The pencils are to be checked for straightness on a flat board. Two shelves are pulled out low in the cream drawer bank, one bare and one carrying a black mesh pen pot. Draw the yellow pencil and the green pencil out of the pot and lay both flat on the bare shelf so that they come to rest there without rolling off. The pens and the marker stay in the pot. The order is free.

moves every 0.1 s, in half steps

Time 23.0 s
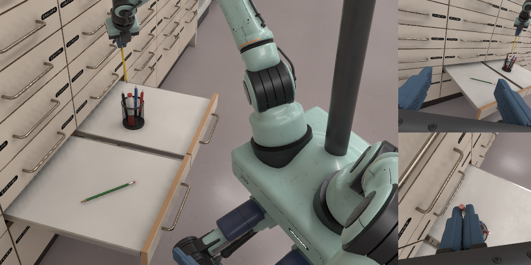C537 R446648560483581556593494538007e516563503 L493654353433507574574501567094e562582318

R503496482491508501500
R507492461483518503500
R511492436475526505500e508484486
R513498416472530507500e508480482
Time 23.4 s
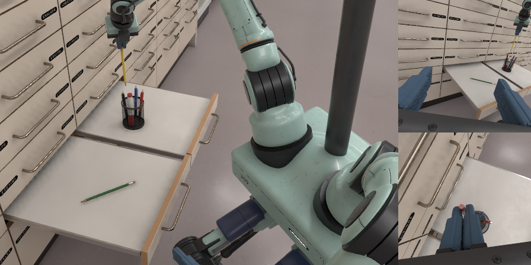C537 R447647554486585550595498530006e517561501 L493654353433507574574501567094e562582318

R514512406470532508500
R513522404470532508500
R513534407470532508500
R510544411468532509500
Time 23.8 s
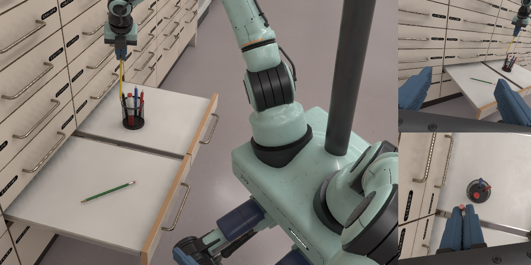C537 R450650538490593536599507510007e518558498 L493654353433507574574501567094e562582318

R510550413469530511500
R509556416469530511500
R508560419469530511500
R507562422469530511500
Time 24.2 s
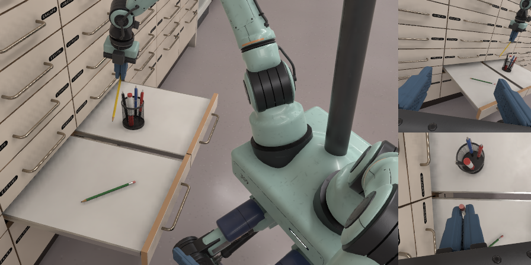C537 R451660523489597521598514489007e517559498 L493654353433507574574501567094e562582318

R508566426469530514500
R507568429469528514500
R506570431469528514500
R503572433469528514500
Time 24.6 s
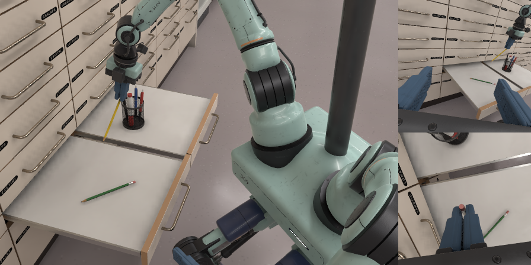C537 R452672510483598504593518469007e516562502 L493654353433507574574501567094e562582318

R503574438470528515500
R504576440470528515500
R504578444468528516500
R501578446468526516500
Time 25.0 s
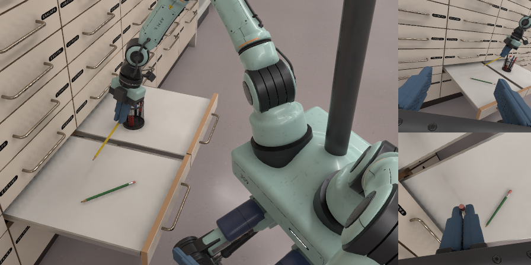C537 R453685499473596490585518450007e513569508 L493654353433507574574501567094e562582318

R501580451468526516500
R501582453468524516500
R501584458468526516500
R499584463468526516500
